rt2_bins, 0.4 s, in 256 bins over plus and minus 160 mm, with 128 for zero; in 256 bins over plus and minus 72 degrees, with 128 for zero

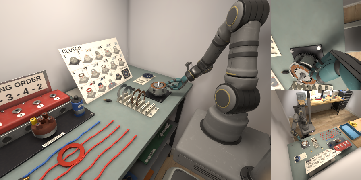R 365 -164 69, 85 51 -13, -13 -3 -99, 0, tips 14 33 104, 14 43 105, 6 38 53. Base. Camera 121 536 452, 48 -72 -51, -82 -57 3

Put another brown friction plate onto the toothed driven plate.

0 128 128 122 129 127 128 255 128 128 128 128 128 128 128 128 128 128 128 128
